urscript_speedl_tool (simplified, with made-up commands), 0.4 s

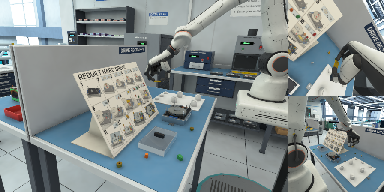R 92 234 1005, 9 98 17, -95 4 30, 19, tips 24 39 155, 24 93 157, 9 64 89, -14 61 79, -31 59 73. Base. Camera 369, 1 31 95, 100 -4 0

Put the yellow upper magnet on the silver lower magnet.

speedl(in_tool([0.056, -0.098, -0.011, 0.15, 0.02, 0.96]), a=5)
rq_move(249)
set_thumb([0.000, 0.000, 0.000])
set_index([0.000, 0.000, 0.000])
set_middle([0.000, 0.000, 0.000])
set_ring([0.000, 0.000, 0.000])
set_little([0.000, 0.000, 0.000])
set_base([0.000, 0.000, 0.000])
